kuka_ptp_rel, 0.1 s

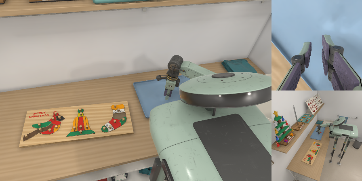R joints 81 101 -71 127 -69 97 -12, 572 -92 71, 0 1 -100, 87 -48 0, 19. Torso joints 506. Base. Camera -183 368 976, 66 -22 -72, -26 -96 6

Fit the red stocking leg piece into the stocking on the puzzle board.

PTP_REL {A1 2.97, A2 0.14, A3 -0.88, A4 -1.59, A5 -0.57, A6 -0.46, A7 -9.12}
